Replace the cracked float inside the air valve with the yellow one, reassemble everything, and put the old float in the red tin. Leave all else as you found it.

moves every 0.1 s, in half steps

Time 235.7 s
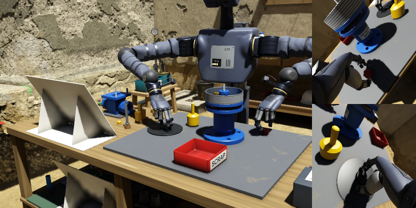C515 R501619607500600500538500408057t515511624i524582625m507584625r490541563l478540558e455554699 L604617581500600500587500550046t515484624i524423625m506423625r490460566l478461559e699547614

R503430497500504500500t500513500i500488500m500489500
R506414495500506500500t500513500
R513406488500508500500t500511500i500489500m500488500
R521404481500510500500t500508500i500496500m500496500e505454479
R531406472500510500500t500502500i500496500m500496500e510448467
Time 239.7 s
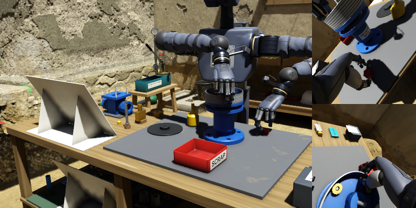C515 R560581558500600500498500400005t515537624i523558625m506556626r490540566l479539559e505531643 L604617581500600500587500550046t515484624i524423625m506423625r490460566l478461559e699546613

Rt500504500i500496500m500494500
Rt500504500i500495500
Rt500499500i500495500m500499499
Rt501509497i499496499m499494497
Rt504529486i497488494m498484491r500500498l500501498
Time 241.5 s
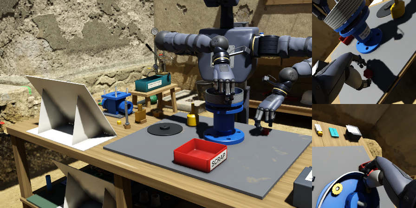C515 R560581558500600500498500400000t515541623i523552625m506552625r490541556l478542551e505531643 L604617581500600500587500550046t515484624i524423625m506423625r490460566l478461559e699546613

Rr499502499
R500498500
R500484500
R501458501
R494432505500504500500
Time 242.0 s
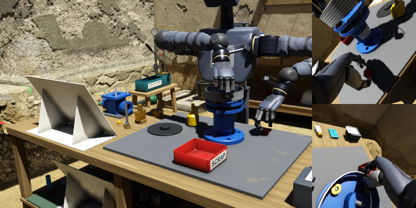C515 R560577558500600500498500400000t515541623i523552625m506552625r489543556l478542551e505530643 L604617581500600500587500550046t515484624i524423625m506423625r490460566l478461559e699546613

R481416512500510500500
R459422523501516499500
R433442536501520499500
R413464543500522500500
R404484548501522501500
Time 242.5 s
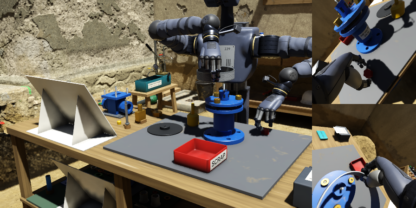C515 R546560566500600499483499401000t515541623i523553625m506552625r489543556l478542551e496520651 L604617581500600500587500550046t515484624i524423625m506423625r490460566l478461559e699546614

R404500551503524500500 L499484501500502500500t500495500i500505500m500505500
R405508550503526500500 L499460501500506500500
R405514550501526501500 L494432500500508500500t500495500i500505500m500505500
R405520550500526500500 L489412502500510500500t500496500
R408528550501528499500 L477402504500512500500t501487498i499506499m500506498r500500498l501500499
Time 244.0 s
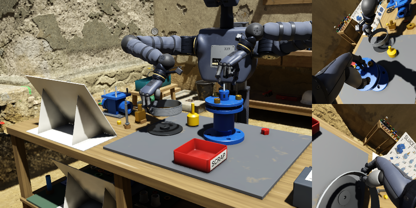C515 R487604597500600500421500438000t515541623i523553625m506552625r489543556l478542551e463539679 L563571588500600500598500520034t515477624i524429625m506429625r490460566l479461559e667524592

R493586504500518500500 L446518508500510500500e449490482
R497568503500512500500 L474522504499508501500e474504489
R503548500 L493512501
R503528500
hold
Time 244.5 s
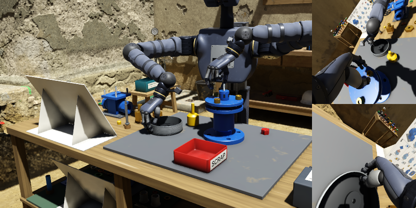C515 R486621597500600500416500446000t515541623i523552625m506552625r489543556l478542551e464547676 L556574589500600500599500515034t515477624i524429625m506429625r490460566l479461559e659523589

hold
hold
hold
R500502500t503526487i497487494m499487492 L500502503482500498500t500502500i500498500m500498500
Rt501500500i500499500m500499500 L498504507462500494500
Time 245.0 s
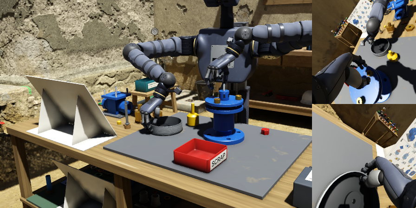C515 R486621597500600500416500446000t515541623i523553625m505552625r489543556l478542551e464547676 L556574589501600495599500515034t515478624i524428625m506428625r490460566l479461559e659522589

Rt500499500i500501500m501501500 L497504511455500492500
Rt501498500i501503500m503503500 L495506510456500493500
R500502500t500498500i500504500m501504500 L498518504473500497500
Rt500493500i500509500m500511500r500499502l500499501 L500530500
Rt500489500i501510500m500511500r501496503l501497503 L501532499
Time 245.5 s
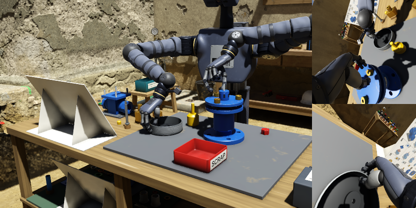C515 R486621598500600500416500446006t515536624i523558625m506557625r490543556l478542551e464547676 L555578590505594466599500515038t515479624i524427625m506427625r490460566l479461559e654519589

Rt500492500i501507500r500499505l501498505 L500524500500500500500e493504498
Rr500499504 L500514503
Rr500500507l500500503
Rl500501503
hold
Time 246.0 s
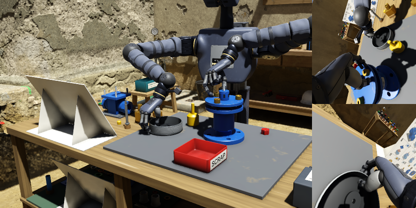C515 R486621598500600500416500446022t515528624i524565625m506565625r490540564l478539556e464548676 L555581590505594466599500515038t515479624i524427625m506427625r490460566l479461559e653519588

Rl500500502
hold
R500498500 L500500503
R500486500l501500501 L500500518
R500472500 L502498536
R501462501l501500501 L514498536
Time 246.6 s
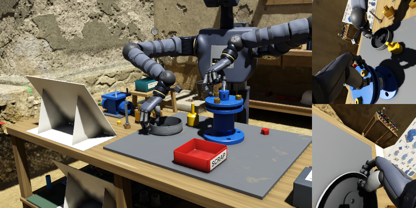C515 R486618597500600500416500446022t515528624i524565625m506565625r490540566l479540559e464546676 L555581594505594466599500515038t515479624i524426625m506427625r490460566l479461559e652519588

R500454503t500495500i500506500m500505500 L527498521
R499432501500492500500t500487500i500514500m500514500 L526498487
R498410504500484500500t500486500i500515500m500514500 L521500457
R492398509500478500500m500510500 L519502440
R489396512500474500500 L516504440m497509499
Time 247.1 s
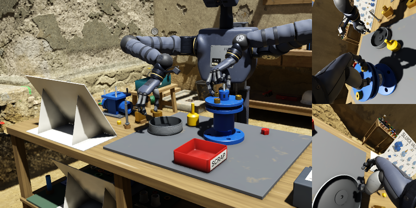C515 R484597599500600499422500437049t515515624i524579625m506579625r490540566l479539559e461536683 L560581591504594466599501514044t515479624i525423626m508418626r490460566l479461559e659521589

R483398520501472501500 L497504457m498512498e492496500
R479402530501470501500 L475504487i497511499m499505499
R465412545501470499500 L470500535499498499500i498509499m501500500
R447426561500472497500 L478500571m501498501
R438444572499472499500 L501498561
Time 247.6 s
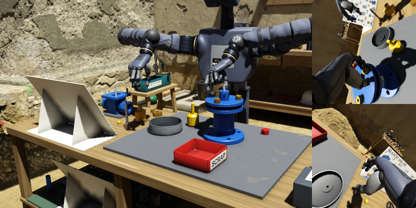C515 R476573609500600500442500419052t515513624i524580625m506580625r490540566l479539559e456529703 L556581593505594466599500516036t515479624i523429625m506428625r490460566l479461559e652519588

R438460574500472500500 L524498527i501498500m500499500
R453478561501476501500 L531500486i501497501
R466488543501480501500 L524502457
R479498521500488500500 L518502439
R491502502 L516504437m497510499
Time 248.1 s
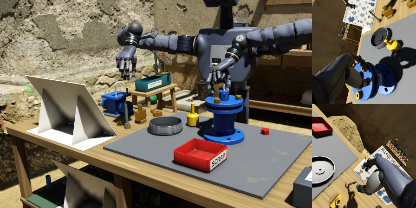C515 R464567624500600499459499409052t515513624i524580625m506580625r490540566l479539559e454534723 L560580591504594466599500514044t515479624i525424626m508417626r490460566l479461559e659521589

L497506455m498513498e499498499
R509498495 L477506480i497510499m499506499e466490493
L470500511i499508499m500500499e462488491
L474500531i499504499m500498500e468490494
L484498525i500501500
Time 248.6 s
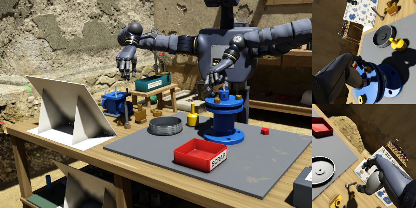C515 R464567623500600500459500409052t515513624i524580625m506580625r490540566l479539559e454534723 L555581588506594466599500516036t515479624i523429625m506428624r490460566l479461559e654519588

L497500508i500498500
hold
hold
hold
hold
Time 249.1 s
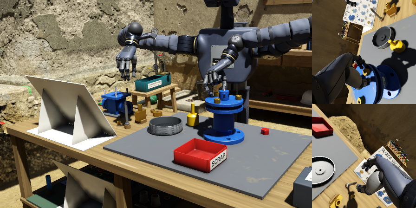C515 R464567623500600500459500409052t515513624i524580625m506580625r490540566l479539559e454534723 L555581589506594466599500516037t515479624i523427625m506427625r490460566l479461559e653519588

R497502503 L499498501
L499498501
R500500500
L500500500
hold
hold
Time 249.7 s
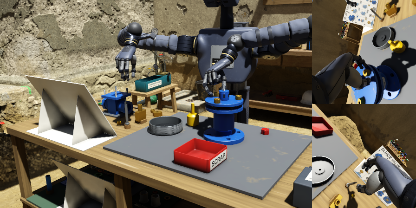C515 R464567624500600500459500409052t515513624i524580625m506580625r490540566l479539559e454534724 L555581589506594466599500516037t515479624i523427625m506427625r490460566l479461559e652519588

L500500521
L505500541
L518500538
L527500519
L528498486
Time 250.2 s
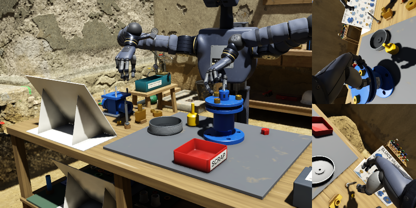C515 R464567624500600500459500409052t515513624i524580625m506580625r490540566l479539559e454534724 L558581596505594466599500516037t515479624i523427625m506427625r490460566l479461559e654519589

L522500459
L517502441m499503500e534508508
L516504440m498509499
L497502457i499504500m499511499
R507498496501500501500 L475502487i498510499
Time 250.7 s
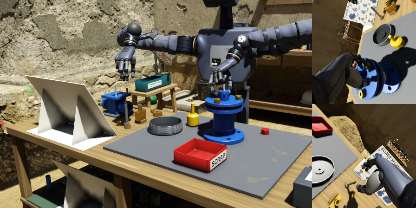C515 R463567624500600500459500409052t515513624i524580625m506580625r490540566l479539559e454534724 L560581586505594466599500515040t515479624i524422626m506427625r490460566l479461559e659521590

L470500535i499508499m501500500
R496500504 L476498569500500500500i500502500m500498500
L501498561i500499500m500498500
L525500528
L532500485i500499500e532502509
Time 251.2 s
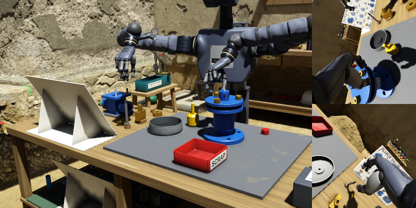C515 R463567624500600500459500409052t515513624i524580625m506580625r490540566l479539559e454534723 L557581597505594466599500516037t515479624i523427625m506427625r490460566l479461559e654519589

L524500455
L516502440
L515504441m497510498
L497504457m498512498
R507498493 L475506485i498509500m500505499
